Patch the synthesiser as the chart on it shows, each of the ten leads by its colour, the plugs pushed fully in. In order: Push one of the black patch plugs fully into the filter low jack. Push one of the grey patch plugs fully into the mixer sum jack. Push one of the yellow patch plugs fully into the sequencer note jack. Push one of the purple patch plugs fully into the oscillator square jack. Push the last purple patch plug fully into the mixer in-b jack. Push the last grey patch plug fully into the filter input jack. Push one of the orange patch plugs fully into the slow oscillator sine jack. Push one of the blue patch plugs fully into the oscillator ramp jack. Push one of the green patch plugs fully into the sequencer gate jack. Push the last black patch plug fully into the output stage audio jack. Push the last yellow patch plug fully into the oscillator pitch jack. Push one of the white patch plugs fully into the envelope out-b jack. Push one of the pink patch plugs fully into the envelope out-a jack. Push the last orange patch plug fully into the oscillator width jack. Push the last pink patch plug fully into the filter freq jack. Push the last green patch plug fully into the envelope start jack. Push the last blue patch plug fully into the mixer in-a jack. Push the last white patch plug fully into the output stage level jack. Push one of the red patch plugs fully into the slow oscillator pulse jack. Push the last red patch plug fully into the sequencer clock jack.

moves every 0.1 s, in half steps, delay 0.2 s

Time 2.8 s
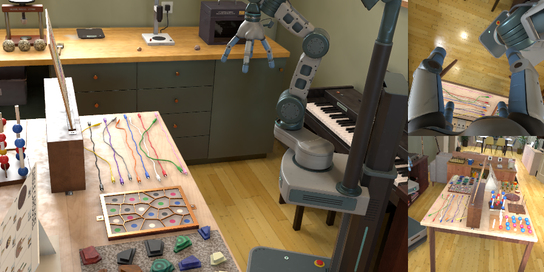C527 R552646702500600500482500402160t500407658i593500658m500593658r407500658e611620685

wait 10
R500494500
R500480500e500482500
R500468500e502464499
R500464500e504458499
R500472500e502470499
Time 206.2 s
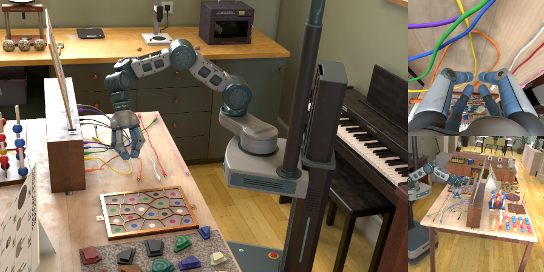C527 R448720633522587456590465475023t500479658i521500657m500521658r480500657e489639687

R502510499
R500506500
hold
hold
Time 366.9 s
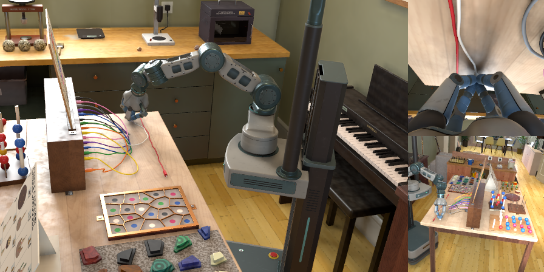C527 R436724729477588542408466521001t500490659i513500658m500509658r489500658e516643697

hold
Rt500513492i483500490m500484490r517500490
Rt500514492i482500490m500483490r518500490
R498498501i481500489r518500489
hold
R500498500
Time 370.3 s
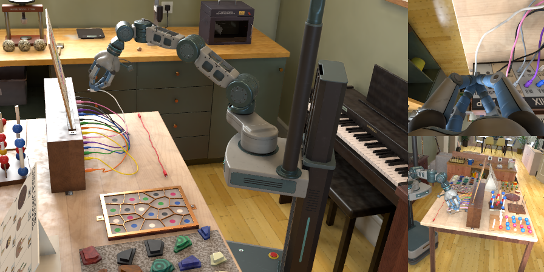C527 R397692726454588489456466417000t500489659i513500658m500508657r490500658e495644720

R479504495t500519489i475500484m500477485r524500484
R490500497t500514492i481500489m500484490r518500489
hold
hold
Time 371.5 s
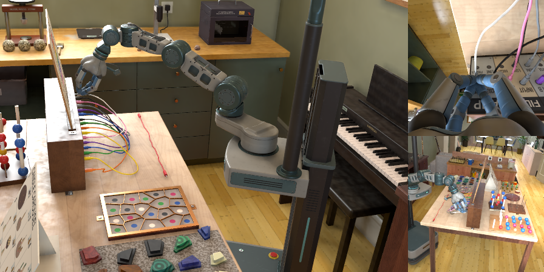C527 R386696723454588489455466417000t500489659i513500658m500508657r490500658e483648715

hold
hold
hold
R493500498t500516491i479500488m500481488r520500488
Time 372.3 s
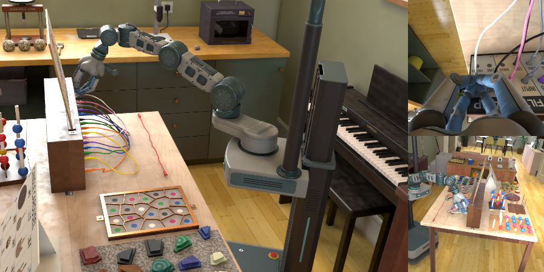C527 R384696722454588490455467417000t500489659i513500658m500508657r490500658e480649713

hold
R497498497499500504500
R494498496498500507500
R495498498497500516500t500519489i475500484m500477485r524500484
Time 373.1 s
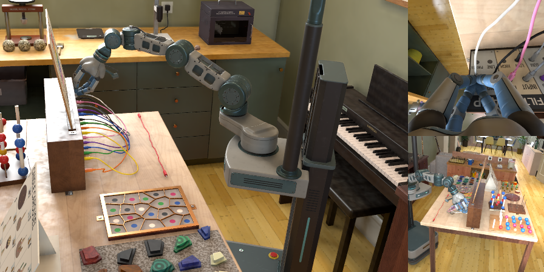C527 R383695722443581487459459418000t500489659i513500658m500508657r490500658e487648716

R496498495494498525500t500522487i471500481m500474482r528500481
R491498493t500524484i467500477m500470478r532500477
R488496491501498497500t500527482i463500473m500467474r535500473
R486496490501500491500t500530479i460500468m500463469r539500468
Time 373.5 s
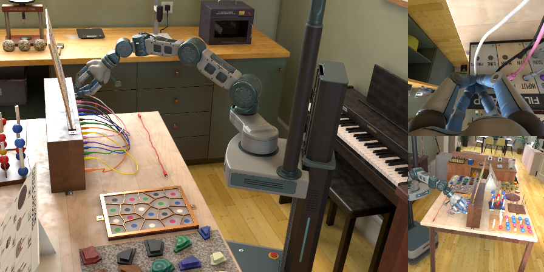C527 R383696722429569484468449420000t500489659i513500658m500508657r490500658e498646719

Rt500532477i457500464m500461465r541500464
hold
R488498491501498502500
hold
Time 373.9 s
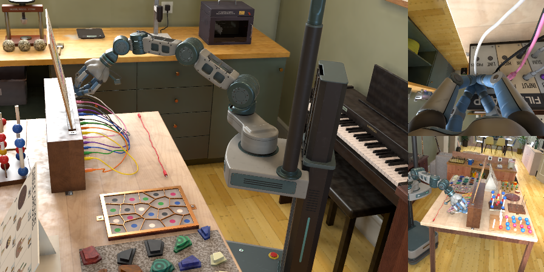C527 R383695722433573485465451420000t500489659i513500658m500507657r490500657e496646718

hold
R494500496t500531477i458500464m500462466r540500465
R500502500t500522485i469500477m500473479r529500478
R503502501t500504494i490500492m500496494r507500493
R503502501499498503500t500492499i505500499m500511501r492500500
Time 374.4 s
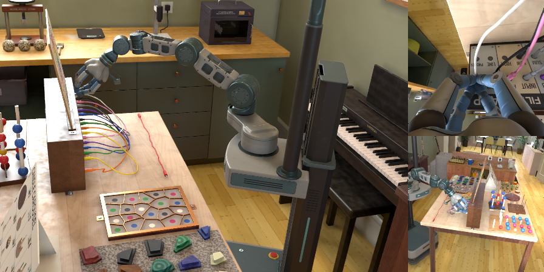C527 R383695722433573485465452420000t500489659i513500658m500507656r490500657e496646718

R507502502498496505500t500491500i507500500m500512502r491500501
R513502506497494510500t500491501i508500501m500510502
R514504510498492511500t500493501i505500501r495500501
R513502506497492510500t500498500i501500500m500502500
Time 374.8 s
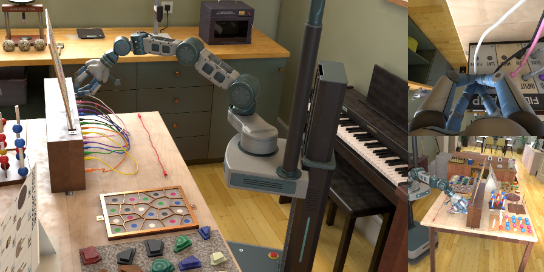C527 R383696722432571483468450420011t500484657i516500657m500514657r485500657e497646719

R508502504498494507500t500501500
R504500499t500502500
R501500497t500502500
R499500498
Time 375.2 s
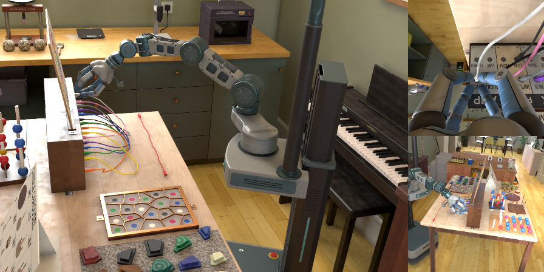C527 R386696723428566479475447419022t500479657i520500657m500520658r480500658e501646722

hold
hold
Rt500505500i495500500m500495500r506500500
hold
Rt500505500i495500500m500495500r506500500
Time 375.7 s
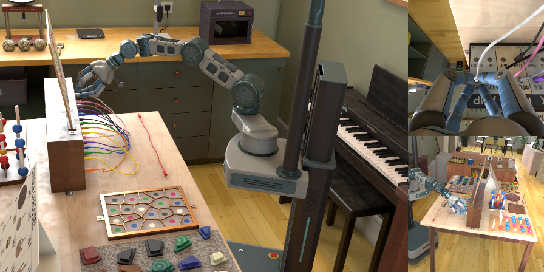C527 R386696723428566479476447419020t500480657i520500657m500520658r480500658e501646722

Rt500505500i495500500m500495500r506500500
Rt500505500i494500500m500495500r506500500
Rt500505500i494500500m500495500r506500500
Rt500506499i493500499m500494499r507500499
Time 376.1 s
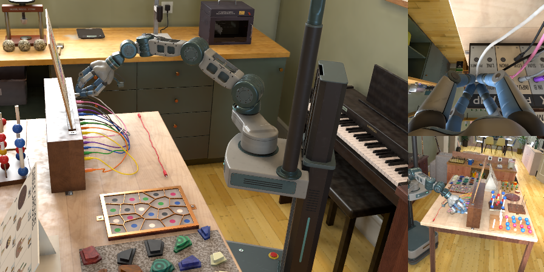C527 R386696723428566479476447419008t500487658i516500658m500514658r487500658e501646722

Rt500507499i491500498m500493499r508500498
Rt500508499i490500498m500493499r509500498
Rt500509498i490500498m500492499
Rt500509497i488500497m500491498r509500497
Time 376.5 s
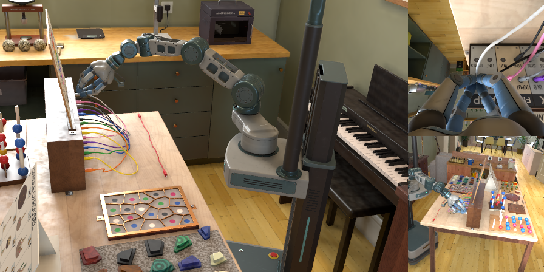C527 R386696723428566479476447419003t500489659i514500660m500511659r489500660e501646722

Rt500513493i483500491m500485492r517500491
Rt500525485i466500477m500468478r534500477
Rt500534476i453500461m500455462r547500461
Rt500536473i451500457m500453458r550500456
Ri452500458
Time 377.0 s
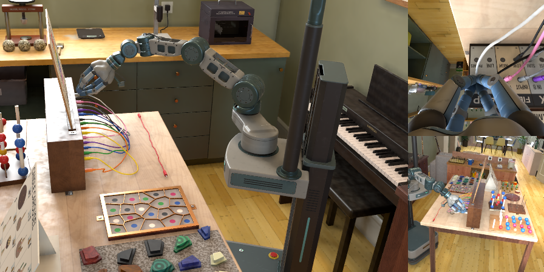C527 R386696723428566479475447419000t500492660i510500660m500508660r490500661e501646722

Rt500535474
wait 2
R490500495
R487500492
R484500491
R481500488
R478500486
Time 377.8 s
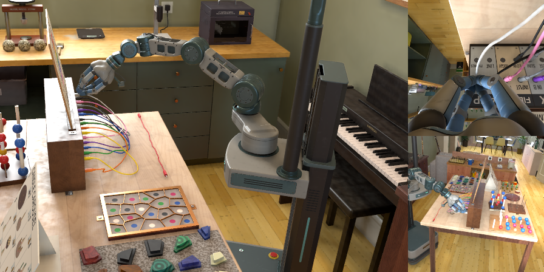C527 R386696723428566479475447419000t500492660i510500660m500508660r491500661e501646722

R478500486
R478500485
R478500485499498504500
hold
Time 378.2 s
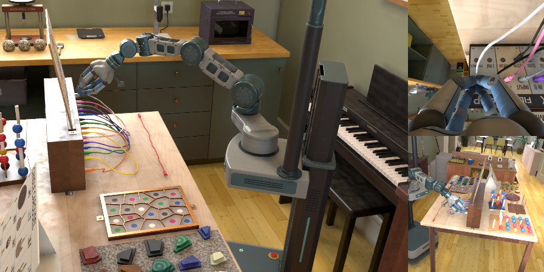C527 R386696723429567479474447419000t500492660i510500660m500508660r491500661e500646722

hold
R489502493t500531477i457500464m500458464r545500462
R499502498t500514488i476500481m500477481r525500480
R502502499t500494497i502500495m500503495r499500494
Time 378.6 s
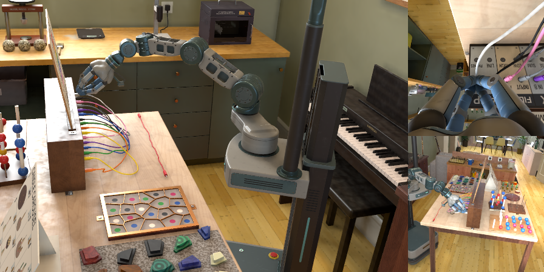C527 R386696723429567479474447419000t500492660i509500660m500508660r491500661e500646722

R503502501t500486500i511500498m500512498r489500497
R506500504t500489500i512500499
R513498508t500492500i508500501
R525490510
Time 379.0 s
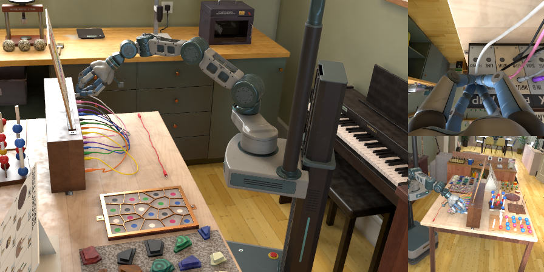C527 R386696723428566478476447419013t500483658i515500657m500515657r485500657e501646722

R536484513500502500500t500499500
R558474516499506498500t500501500r499500500
R574466519501512497500
R571472516501522496500
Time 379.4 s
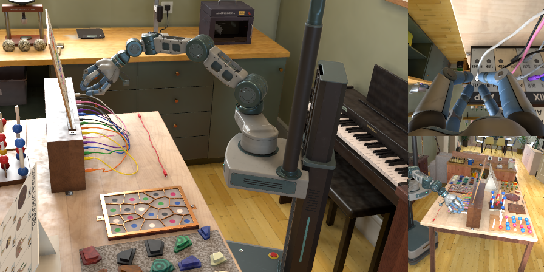C527 R392694725427566479475447419023t500478657i521500658m500520657r480500657e506643723

R553490507499530492500
R539504501501536491500
R535506503501536491500
R534504505501536491500e524482464
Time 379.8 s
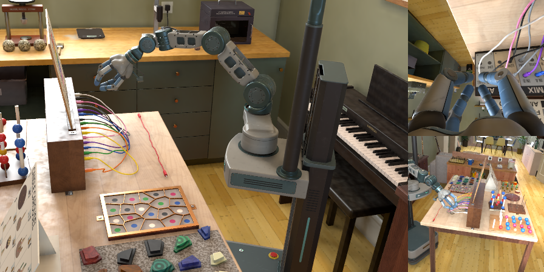C527 R406690729427568492459448425022t500480657i521500658m500520657r479500657e521633720

R532506506501536491500e516488467
R532508506499538490500
R534506505499538492500
R531508504499536492500
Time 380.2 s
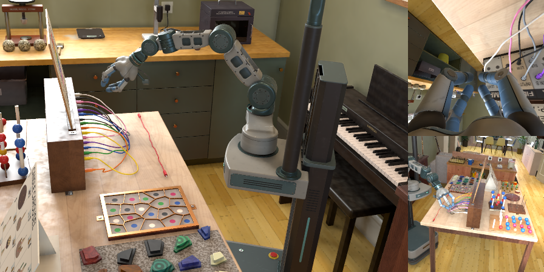C527 R413691730432572511438451439022t500480657i521500658m500520657r479500657e527629712

R531506504497536492500
R534506505497536492500
R532508506497536492500
R532514506497536491500
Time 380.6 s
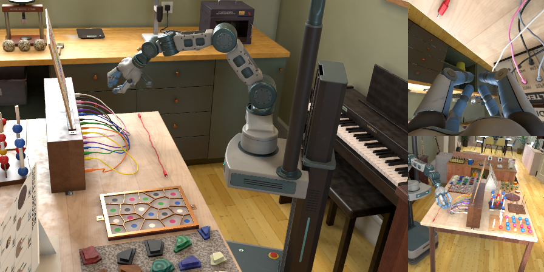C527 R421692732441576527422454459022t500480657i521500658m500520657r479500657e528626706

R531518504495536493500
R532520506495536493500
R534524507495536493500
R532528508495538493500
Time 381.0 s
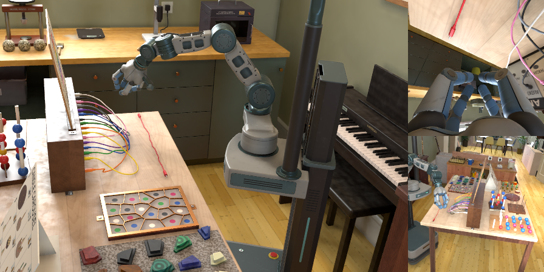C527 R428695734454580538412457482022t500480657i521500658m500520657r479500657e527626703

R532528506495536493500e481516488
R532528506494536496500
R535530509494536496500
R534532512494536496500
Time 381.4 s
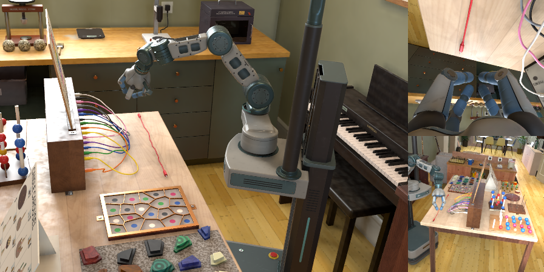C527 R436701735468583546408461508022t500480657i521500658m500520657r479500657e523627700

R532536512494534496500
R522534516495528498500
R513530519495518498500
R504522518497508499500
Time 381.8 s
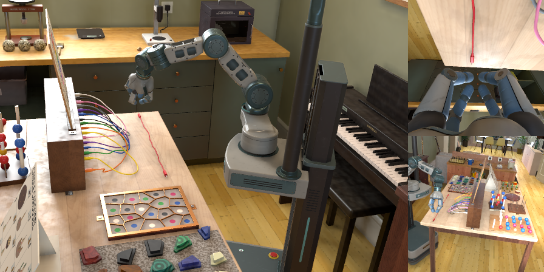C527 R443708738482586548413464533022t500480657i521500658m500520657r479500657e519630699

R500512511
R498506505
hold
hold
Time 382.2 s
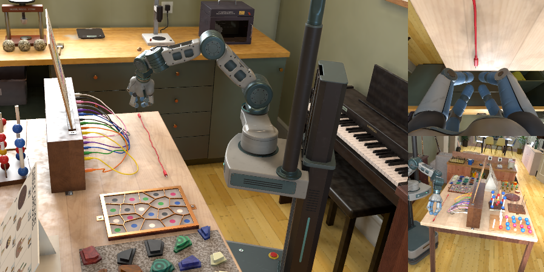C527 R444712741486587548415465539022t500480657i521500658m500520657r479500657e517632701

hold
hold
R500516500500498500500
R502534499498494501500
R504548499497494499500
